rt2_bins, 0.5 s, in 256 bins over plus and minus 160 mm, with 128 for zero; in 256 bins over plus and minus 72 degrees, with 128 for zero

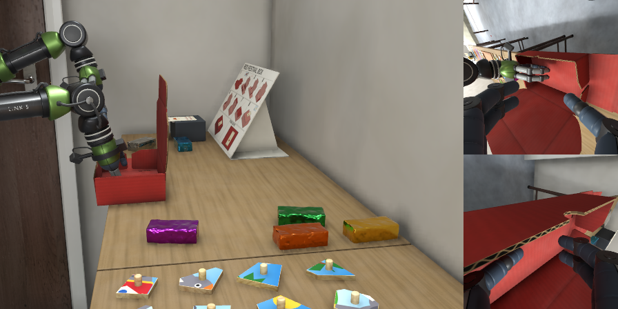R 465 -9 38, 23 67 -71, -17 74 65, 46, tips 0 -32 145, 12 32 147, -12 32 147. L 408 134 177, 20 -73 -65, 26 68 -68, 59, tips 0 40 145, 12 -37 146, -12 -37 146. Base. Camera 526 -1176 394, 18 95 -26, 98 -19 0

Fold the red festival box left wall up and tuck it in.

0 128 128 128 128 128 128 104 128 128 128 128 128 128 128 128 128 112 175 114 174 87 131 137 128 128 128 128 128 128 128 128 128 128 128 128
